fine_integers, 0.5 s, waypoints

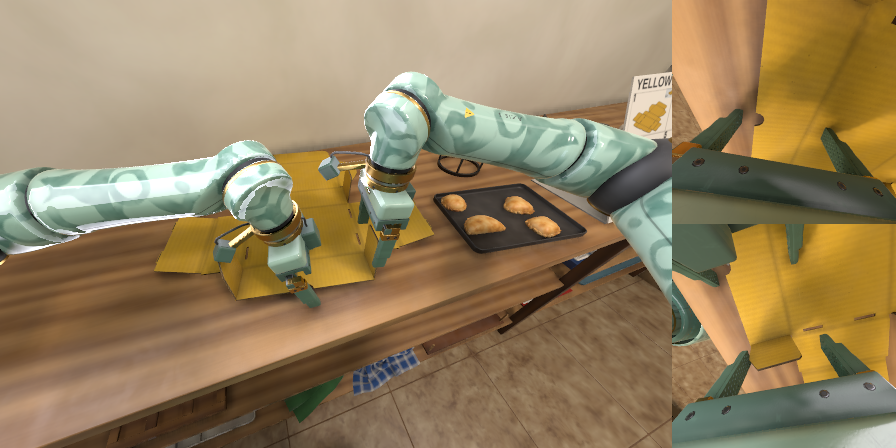R 496 -116 61, -1 8 -100, 100 1 -1, 96. L 473 1 15, 3 -24 -97, 100 2 2, 110. Base. Camera 234 -12 367, 70 -11 -70, -15 -99 0
49624,-11640,6108,-21609,-21850,-780,9601,47255,90,1546,20602,21006,-2327,10951,0,0,0

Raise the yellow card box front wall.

55067,-11227,8359,-21645,-21868,-854,9475,47248,191,807,20684,21159,-2698,10999,11,2,1
